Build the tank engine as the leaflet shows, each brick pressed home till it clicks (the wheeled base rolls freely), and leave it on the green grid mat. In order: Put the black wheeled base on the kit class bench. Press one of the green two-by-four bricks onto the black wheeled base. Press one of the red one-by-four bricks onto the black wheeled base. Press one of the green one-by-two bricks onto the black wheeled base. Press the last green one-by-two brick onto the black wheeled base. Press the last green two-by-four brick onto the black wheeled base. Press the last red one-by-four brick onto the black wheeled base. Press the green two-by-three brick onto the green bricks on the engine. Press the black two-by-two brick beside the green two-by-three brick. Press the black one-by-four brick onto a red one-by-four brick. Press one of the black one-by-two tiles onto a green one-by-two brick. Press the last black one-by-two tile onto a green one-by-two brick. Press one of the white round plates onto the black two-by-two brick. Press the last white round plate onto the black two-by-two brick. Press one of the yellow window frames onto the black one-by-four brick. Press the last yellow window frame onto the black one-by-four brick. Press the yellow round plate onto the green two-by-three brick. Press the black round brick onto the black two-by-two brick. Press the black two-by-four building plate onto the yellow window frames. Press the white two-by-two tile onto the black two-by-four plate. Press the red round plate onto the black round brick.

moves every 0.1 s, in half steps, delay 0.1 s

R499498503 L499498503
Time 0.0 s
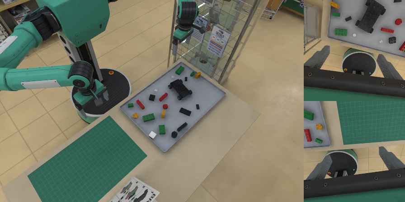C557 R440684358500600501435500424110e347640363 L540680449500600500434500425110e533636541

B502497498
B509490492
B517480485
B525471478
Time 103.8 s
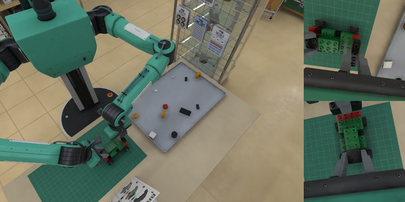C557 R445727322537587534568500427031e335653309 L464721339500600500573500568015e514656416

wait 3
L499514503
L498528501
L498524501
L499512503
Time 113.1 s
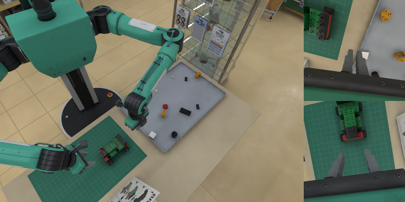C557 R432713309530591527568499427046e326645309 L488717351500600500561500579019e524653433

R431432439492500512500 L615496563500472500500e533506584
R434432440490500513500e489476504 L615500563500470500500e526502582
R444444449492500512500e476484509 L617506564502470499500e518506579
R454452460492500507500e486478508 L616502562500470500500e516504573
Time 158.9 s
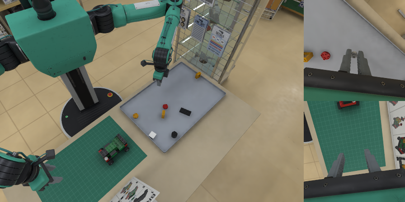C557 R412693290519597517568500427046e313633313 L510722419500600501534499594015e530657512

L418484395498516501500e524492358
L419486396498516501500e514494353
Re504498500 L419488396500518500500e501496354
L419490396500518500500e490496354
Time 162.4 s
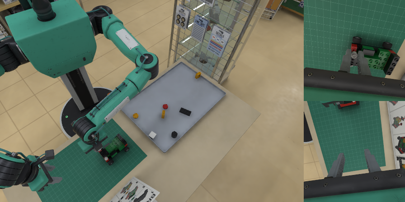C557 R411693290519597517568500427046e313633313 L439723325500600500573500568015e495659398

L501516504
L501518504
L501516502
L502512499
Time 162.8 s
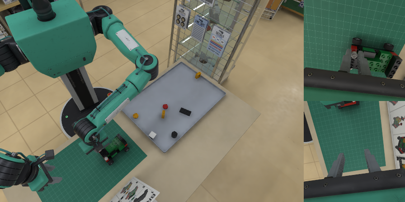C557 R411693290519597517568500427046e313633313 L439727325500600500573500568015e495661398

L503508501
L501506502
L501506502
L500504504
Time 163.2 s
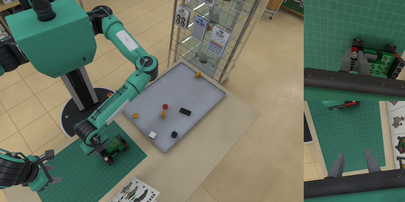C557 R411693290519597517568500427046e313633313 L439729324500600500573500568015e494663398

L501506504
hold
hold
hold
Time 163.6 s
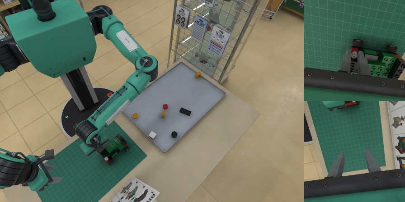C557 R411693290519597517568500427046e313633313 L439730324500600500573500568015e494663398

L499502503
L499504503
L501504504
hold
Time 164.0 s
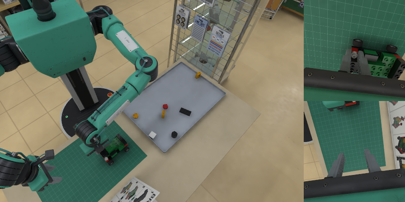C557 R411693290519597517568500427046e313633313 L439730324500600500573500568015e494663398

L501504504
hold
hold
L501500504
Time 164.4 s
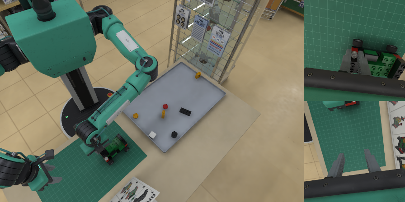C557 R411693290519597517568500427046e313633313 L439730324500600500573500568015e494664398

hold
hold
hold
hold
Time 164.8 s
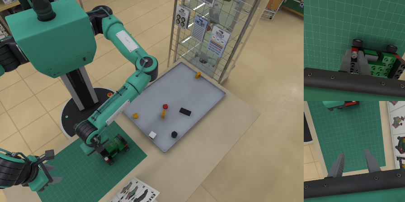C557 R411693290519597517568500427046e313633313 L439730324500600500573500568015e494664398

L501498502500500500510
L501498502500500500507
hold
hold
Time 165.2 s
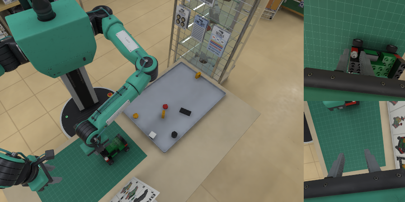C557 R411693290519597517568500427046e313633313 L439730324500600500573500568025e494664398

L500484504
L500462504
L508436510
L522414519500496500500
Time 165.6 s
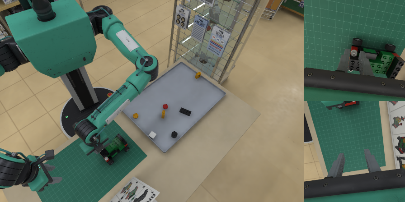C557 R411693290519597517568500427046e313633313 L439726325500600500573500568022e495662398

Re506504498 L551420536500488500500e544458536
L583450560500482500500e569470561
L604478575500478500524e584490583
L610492579500474500500e580500589
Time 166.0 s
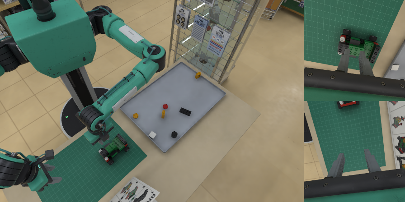C557 R411693290519597517568500427046e313634313 L450711332501600500568500574022e505653407

L610498577500472500500e574500596
L608500578501470502500e566504599
L608502578503468501500e559506602
L610508577502470499500e551508603
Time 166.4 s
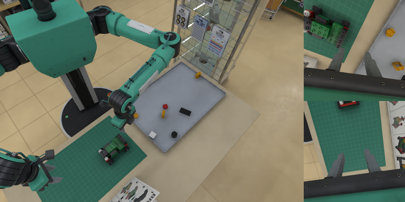C557 R411693290519597517568500426046e313633313 L474710349500600499551501586046e522653429

L609514576502470499500e541506600
Re510498498 L609516576500470500500
L604522575500472500500
L603530576502476499500
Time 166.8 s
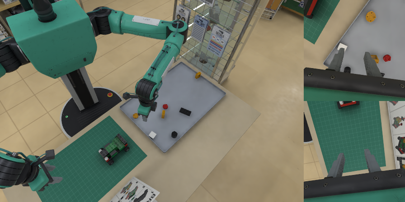C557 R411694290519597518568500427046e313634313 L498713366500600499529501596046e532654452

L587540565502480499500
L565542546500484500500
L538538526499490498500
L516526513
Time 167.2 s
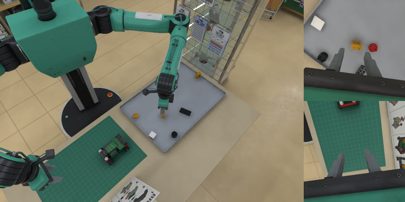C557 R411693290519597517568500427046e313633313 L517722379499600500514500599046e535658470

L503514503
hold
hold
hold
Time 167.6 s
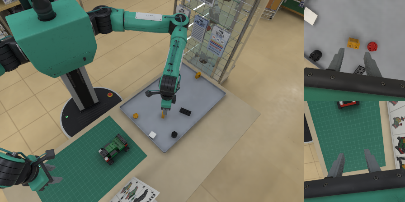C557 R411693290519597517568500427046e313633313 L519726381500600500512500599046e535660472

hold
hold
L496498500
hold
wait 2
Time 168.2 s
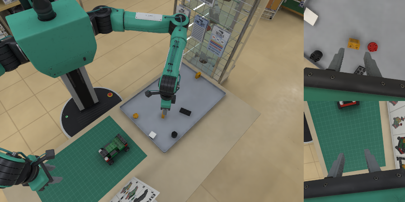C557 R411693290519597517568500427046e313633313 L519726380500600500512500599046e535660471

L496506500500502500500
L490518497500504500500
L490534497500506500500
L493544498500508500500
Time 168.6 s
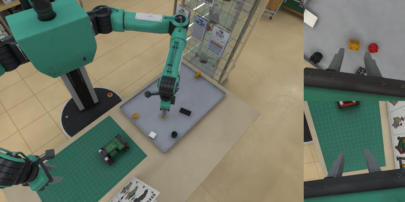C557 R411693290519597517568500427046e313633313 L518728380500600500513500599046e535660470

L498536501
L499520503500502500460
L499508503500500500460
L498500501500500500460
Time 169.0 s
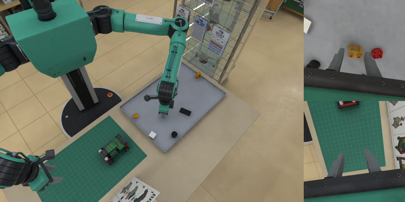C557 R411693290519597517568500427046e313633313 L518735380500600500517500599040e535664469

hold
L499496503
L499482503
L496464500500502500500
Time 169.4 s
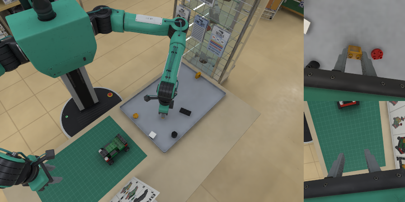C557 R411693290519597517568500427046e313633313 L517735380500600500517500598031e535664469

L479436485500510500500e499474481
L460416464500518500500e497464458
L436420441500526500500e491470426
L417438425500530500500e482480404
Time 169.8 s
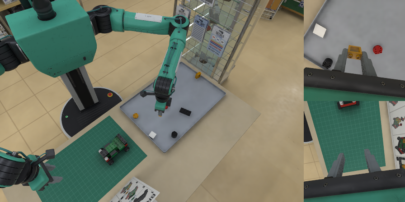C557 R411693290519597517568500427046e313633313 L512721374500600500527500596031e535658465

Re506494500 L407454416500532500500e473482392
Re506508498 L405470415500534500500e461486389
L405480415500534500500e457496390
Re507504497 L404486413498534501500e448496389
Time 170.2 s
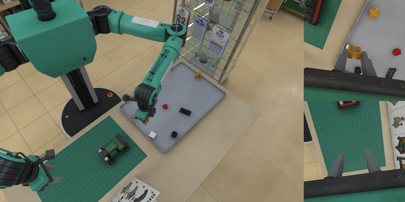C557 R411693290519597517568500427046e313633313 L492712355500600501550499587031e529654443

L405498417498532501500e443502398
L412504423497528499500e440510406
L427506434498522501500e443504421
L444514451500514500500
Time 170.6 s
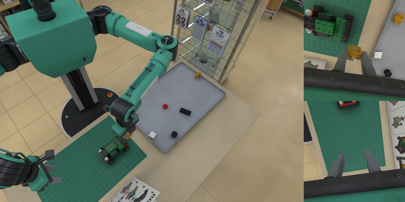C557 R411693290519597517568500427046e313633313 L472712337500600500569500573031e517654421

L464516467498508501500
L478518481498506501500
L491514493
L496510500
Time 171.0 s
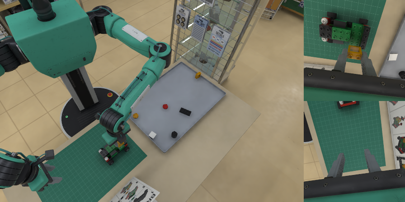C557 R411693290519597517568500427046e313634313 L464716330500600500573500568031e509656411

L501504502
L501500504
hold
hold
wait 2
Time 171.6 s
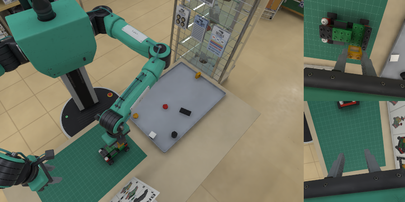C557 R411693290519597517568500427046e313634313 L464717329500600500573500568031e509657411

L501498504
L502498506
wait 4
L501498502
hold
hold
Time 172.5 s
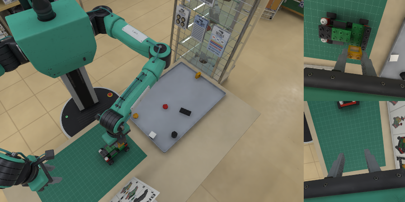C557 R411693290519597517568500427046e313634313 L464717330500600500573500568031e509657411

L499506503
L500512504
L500518504
L501518504
L501516504
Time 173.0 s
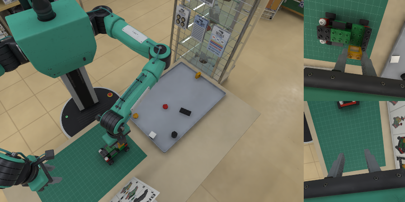C557 R411693290519597517568500427046e313634313 L464720330500600500573500568031e509658411

L501512504
L500508504
L500506504
L501506502500502500500
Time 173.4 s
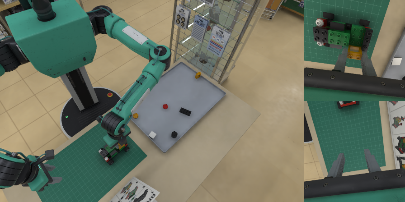C557 R411693290519597517568500427046e313634313 L464723330500600500573500568031e509660411

L501506502
L501510502
L501512502
hold
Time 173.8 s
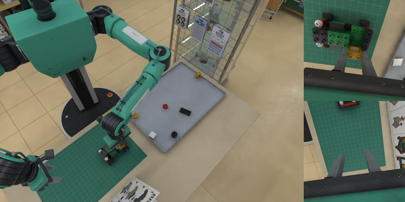C557 R411693290519597517568500427046e313634313 L464724330500600500574500567031e509661411

L501508504
L501504504
L501500504
hold
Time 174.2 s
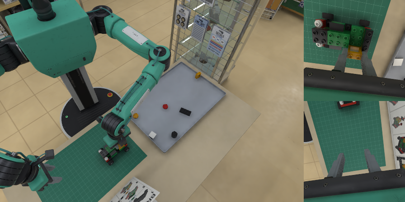C557 R411693290519597517568500427046e313634313 L464724330500600500574500567031e509661411

hold
L501498502
hold
hold
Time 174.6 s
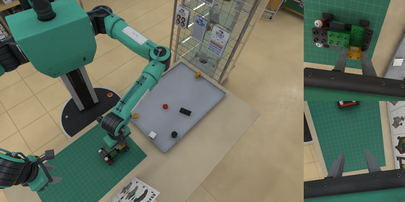C557 R411693290519597517568500427046e313634313 L464724330500600500574500567031e509661411

hold
L501498504500500500513
hold
hold
